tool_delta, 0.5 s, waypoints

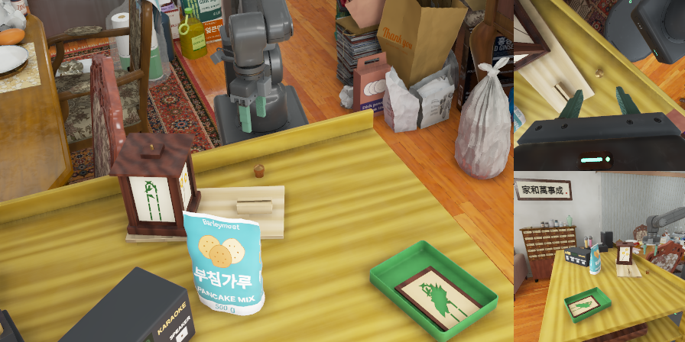R -72 869 1354, 0 100 0, 47 0 88, 60. Camera 1906, -5 60 80, 100 8 0

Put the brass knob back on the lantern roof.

R500500582500500508500
